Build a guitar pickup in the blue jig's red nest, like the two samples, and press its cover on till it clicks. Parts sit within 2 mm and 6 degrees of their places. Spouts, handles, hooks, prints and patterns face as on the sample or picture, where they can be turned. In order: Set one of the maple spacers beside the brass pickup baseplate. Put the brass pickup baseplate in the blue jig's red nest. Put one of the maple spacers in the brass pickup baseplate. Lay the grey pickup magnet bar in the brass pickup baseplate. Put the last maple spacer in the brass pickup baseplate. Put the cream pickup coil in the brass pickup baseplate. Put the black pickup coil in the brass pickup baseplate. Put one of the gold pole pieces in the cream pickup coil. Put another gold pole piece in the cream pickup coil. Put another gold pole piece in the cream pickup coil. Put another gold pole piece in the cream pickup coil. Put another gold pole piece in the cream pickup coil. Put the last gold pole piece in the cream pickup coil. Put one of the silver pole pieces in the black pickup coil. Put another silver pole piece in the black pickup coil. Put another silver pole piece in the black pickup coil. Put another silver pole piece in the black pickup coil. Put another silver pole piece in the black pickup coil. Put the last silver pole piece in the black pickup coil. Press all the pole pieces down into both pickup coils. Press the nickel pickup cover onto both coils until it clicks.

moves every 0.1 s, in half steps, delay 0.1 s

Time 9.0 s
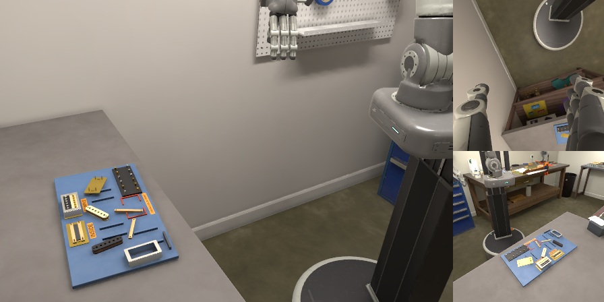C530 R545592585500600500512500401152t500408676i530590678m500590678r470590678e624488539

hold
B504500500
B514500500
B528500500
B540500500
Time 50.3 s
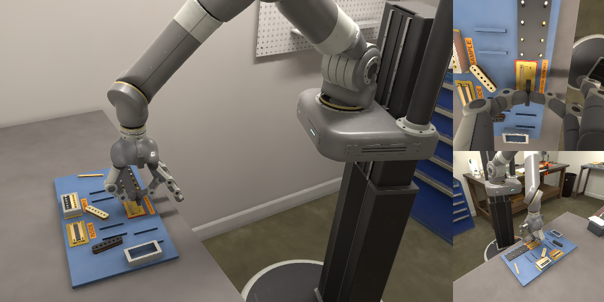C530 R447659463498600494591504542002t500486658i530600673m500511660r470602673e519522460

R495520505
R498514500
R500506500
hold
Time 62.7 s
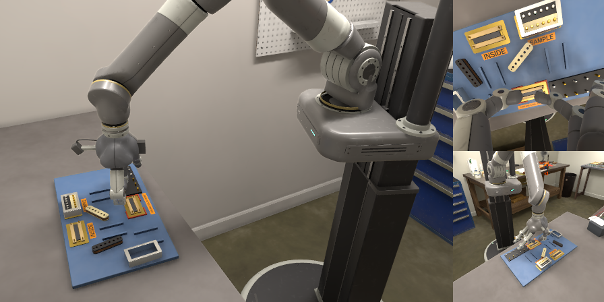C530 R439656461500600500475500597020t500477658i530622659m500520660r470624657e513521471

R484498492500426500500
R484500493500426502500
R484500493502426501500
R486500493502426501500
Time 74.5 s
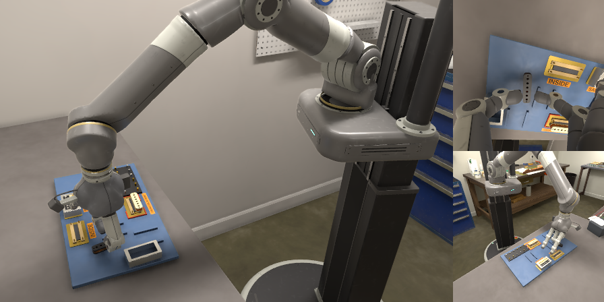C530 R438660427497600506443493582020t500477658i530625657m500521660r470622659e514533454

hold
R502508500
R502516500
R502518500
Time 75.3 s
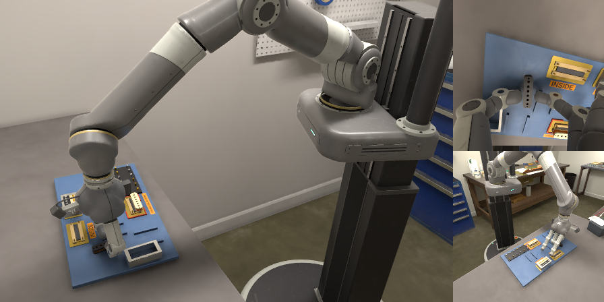C530 R438664426497600506443493582020t500477658i530625657m500521660r470622659e513536453

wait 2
Rt500505500m500494500r500503497
hold
Rt500505500m500494500
Rt500504500m500494500
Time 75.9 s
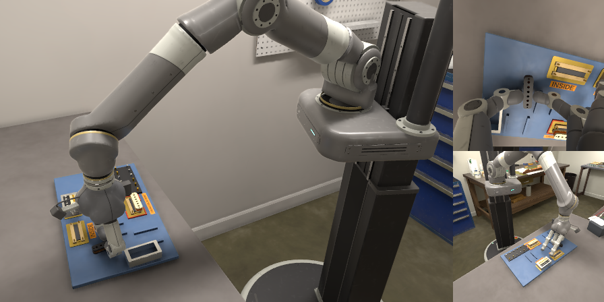C530 R438665426496600506443493582012t500481658i530625657m500516661r470621660e513536453

Rt500500499m500498500
Ri500498502m500496497r500503498
Rt500502498i500493506m500495496r500499501
Ri500493506r500494504
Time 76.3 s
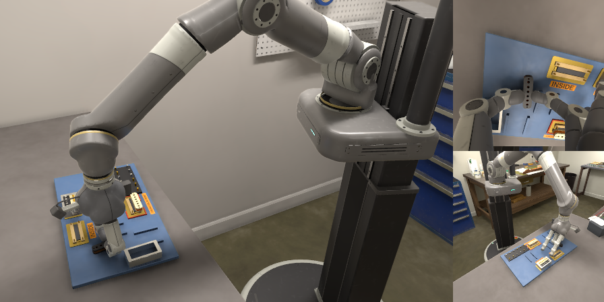C530 R438664426496600506443493582010t500481658i530624658m500514661r470622659e513536453

R500496502t500504498i500492506m500495497r500492506
R500490502i500492506m500495498r500492506
R500482500i500492506r500492505
R500474500i500492505r500492505
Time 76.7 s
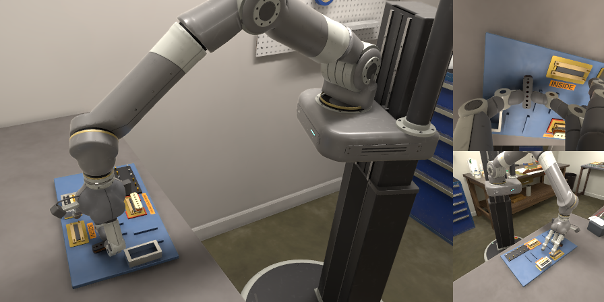C530 R438663427496600506443493582010t500481658i530614666m500514660r470614666e514534454

R501472504500504502500i500492505r500492505
R502474510500512500500i500494504r500492505
R502480518500526500500i500494504r500493504
R503486530500542500500
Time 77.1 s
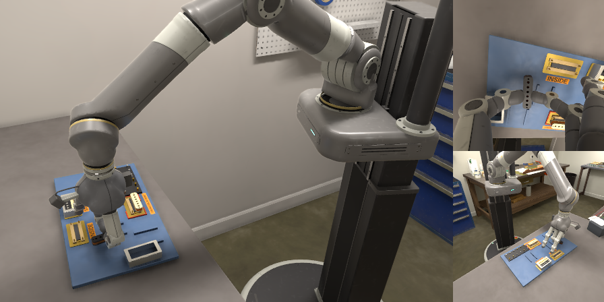C530 R439657428496600506449493586010t500481658i530605671m500514661r470603672e516531454

R506490542500558500500i500499500
R507494550500568500500
R508496553500574500500i500499500m500494497e503490505
R508498553500576500500
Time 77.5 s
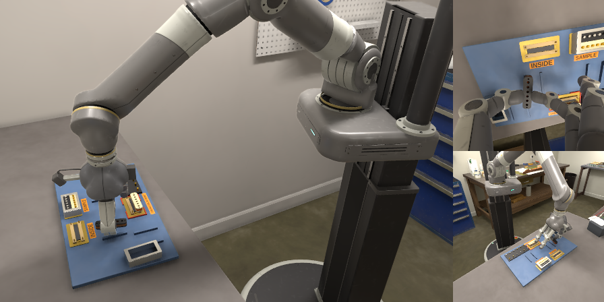C530 R440656438499600507492493599010t500481658i530603673m500514661r470600674e517528455

R507500556500576500500
R508500553500574498500
R506500554500574498500
R507500556502574500500
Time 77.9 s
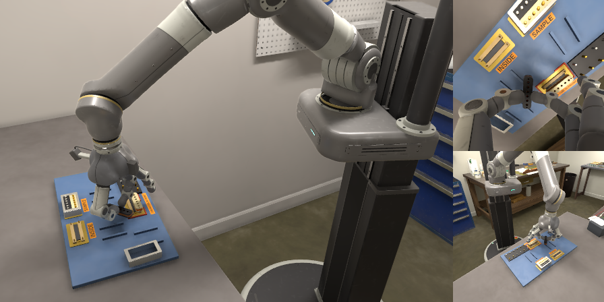C530 R442656449504600505549494587010t500481658i530601673m500514660r470600674e518527456

R508502552502570500500
R508502543500562500500
R506504536500548500500
R504506524502532500500
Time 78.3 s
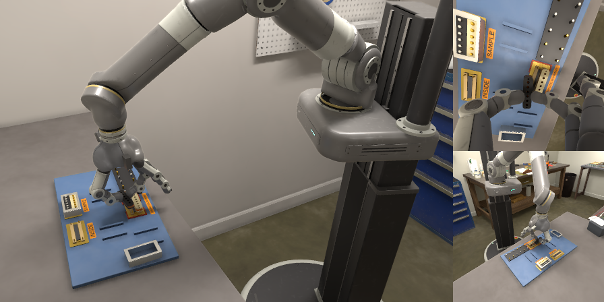C530 R443656460506600503585493552010t500481658i530601673m500514660r470600674e518527456

R501508512502516500500
R501514504500506500500
R500514502
hold
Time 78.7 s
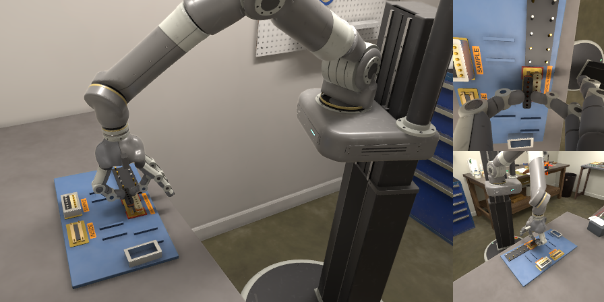C530 R444659463506600503591493541010t500481658i530601673m500514660r470600674e517529455

hold
hold
R502504501
R502508501
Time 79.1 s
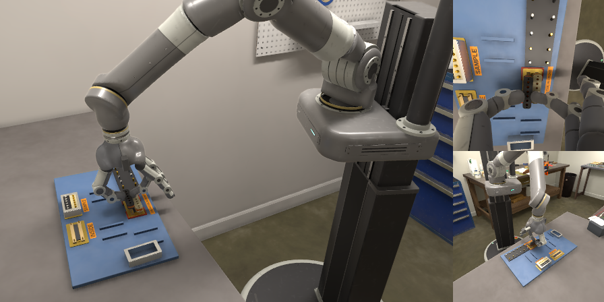C530 R444659463506600503591493541010t500481658i530601673m500514660r470600674e517529455

R502510501
R502508500
R500506500
R500506500
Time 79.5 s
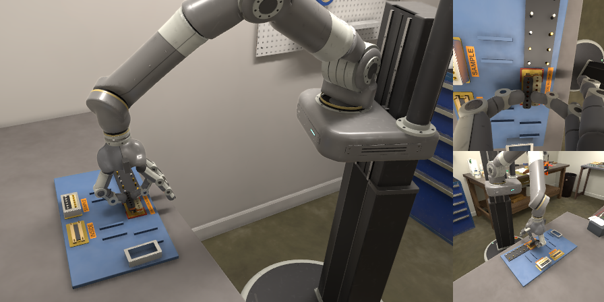C530 R444661463506600503591493541010t500481658i530601673m500514660r470600674e516530455

R500506500
R500504500
R500502500
hold
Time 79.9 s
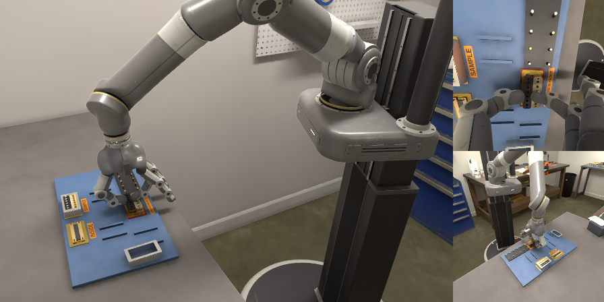C530 R444662463506600503591493541010t500481658i530601673m500514660r470600674e516531455

hold
Rt500502499m500497499
R500498500t500500499m500499500
Rt500498500m500502500
R500496500t500497500m500503500
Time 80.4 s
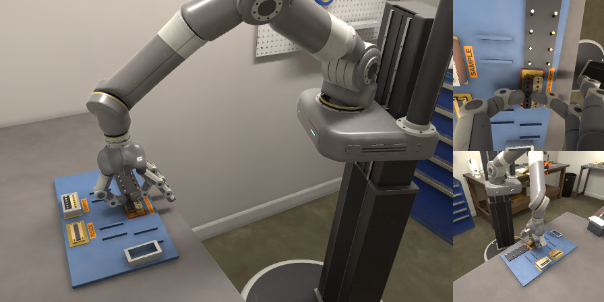C530 R444662463506600503591493541011t500480658i530601673m500514661r470600674e516530455

R500490500i500504498m500505500r500504498
R500484500t500499500i500513492r500514492
R500478502i500516489r500516490
R500474502t500501500i500516489r500514490
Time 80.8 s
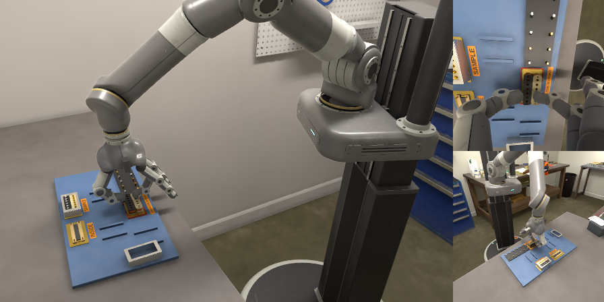C530 R444659463506600503591493541017t500478658i530612667m500519661r470612667e517528455

R500482500i500511492r500511491
R500494500i500506495r500508493
Ri500503497
Rr500503498
